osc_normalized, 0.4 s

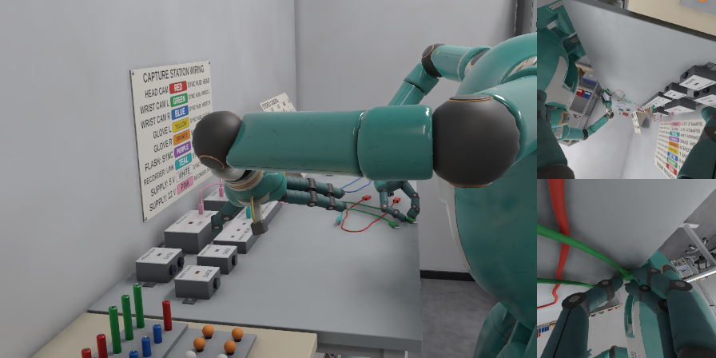R 215 -324 818, -42 62 -66, -91 -34 25, 6, tips 0 -13 144, 12 15 145, -12 5 145. L 411 301 1000, -13 -73 -67, 96 6 -26, 126, tips 0 101 126, 12 -102 129, -12 -102 128. Base. Camera 209 1140 1275, 24 -94 -24, -97 -24 -3

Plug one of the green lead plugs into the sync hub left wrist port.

[0.007, 0.001, 0.112, -0.008, -0.008, -0.001, 1.00, 0.000, 0.002, 0.003, 0.000, 0.000, 0.000, 0.000, -0.007, 0.001, 0.000, 0.000, 0.000, 0.000, 0.000, 0.000, -1.00, 0.000, 0.000, 0.000, 0.000, 0.000, 0.000, 0.000, 0.000, 0.000, 0.000, 0.000, 0.000]
